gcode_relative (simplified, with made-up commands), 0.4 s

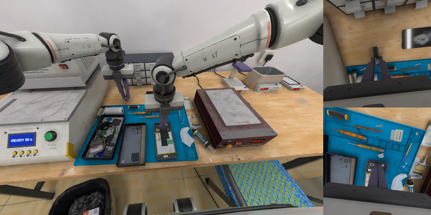R 425 -36 23, 3 1 -100, 4 -100 -1, 0. L 616 145 42, 0 0 -100, 0 -100 0, 15. Base. Head -5 46. Camera 150 -7 418, 70 -6 -72, -9 -100 0

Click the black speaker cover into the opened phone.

T1 G91 G1 X-0.9 Y-0.4 Z12.9 A0.0 B0.0 C0.0 S5.0
T2 G91 G1 X0.0 Y0.0 Z0.0 A0.0 B0.0 C0.0 S0.0
